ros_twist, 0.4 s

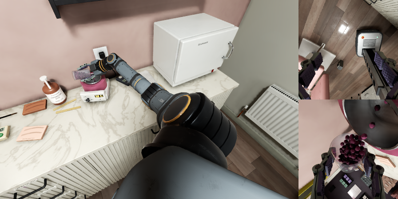R 719 -451 1005, 83 36 -42, -55 47 -69, 55. L 402 336 1171, 0 0 -100, 0 -100 0, 106. Camera 90 -71 1490, 30 -59 -75, -89 -46 0

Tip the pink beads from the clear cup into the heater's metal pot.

right_twist: {linear: {x: -0.007, y: -0.020, z: 0.006}, angular: {x: 0.47, y: -0.25, z: -0.10}}
right_gripper: {position: 0.051}
left_twist: {linear: {x: 0.000, y: 0.000, z: 0.000}, angular: {x: 0.00, y: 0.00, z: 0.00}}
left_gripper: {position: 0.106}
